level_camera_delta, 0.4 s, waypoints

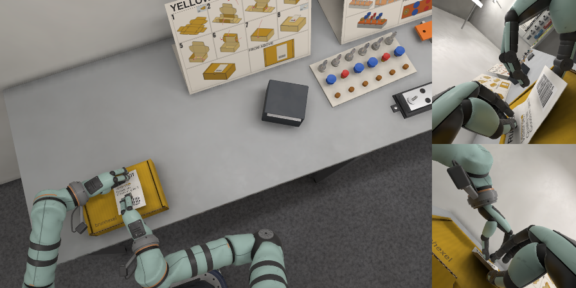R -232 977 113, -26 74 62, -29 -67 68, 23, tips 13 20 104, 18 55 105, 3 56 105. L -258 996 184, 41 86 29, -70 51 -50, 3, tips 14 -32 104, 18 -47 105, 4 -47 105. Base. Camera 1932, 0 96 28, 100 0 0

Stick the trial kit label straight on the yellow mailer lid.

R500499499499500500498t500502500i500500500m500500500 L500505500500500501519t498519503i500500500m500500500 B500500500
